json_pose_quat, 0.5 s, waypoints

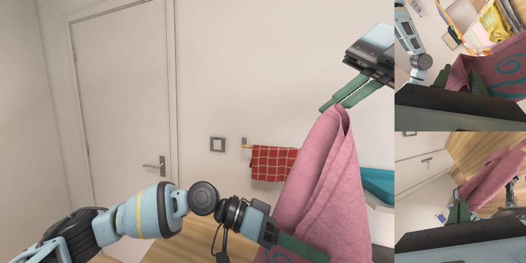R 508 -105 598, 12 65 -75, -38 -67 -65, 3. L 451 -85 347, -9 -97 -23, 79 7 -61, 46. Base. Head 20 10. Camera 185 32 604, 93 34 -17, 34 -94 0
{"right": {"position": [0.508, -0.105, 0.598], "rotation": [0.356, -0.912, 0.202, 0.010], "gripper": 0.003}, "left": {"position": [0.451, -0.085, 0.347], "rotation": [0.244, 0.370, 0.690, -0.573], "gripper": 0.046}, "base": [0.000, 0.000, 0.000], "head": [0.349, 0.175]}

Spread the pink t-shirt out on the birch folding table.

{"right": {"position": [0.507, -0.105, 0.599], "rotation": [0.356, -0.913, 0.201, 0.010], "gripper": 0.000}, "left": {"position": [0.455, -0.086, 0.362], "rotation": [0.187, 0.304, 0.722, -0.593]}, "head": [0.347, 0.178]}
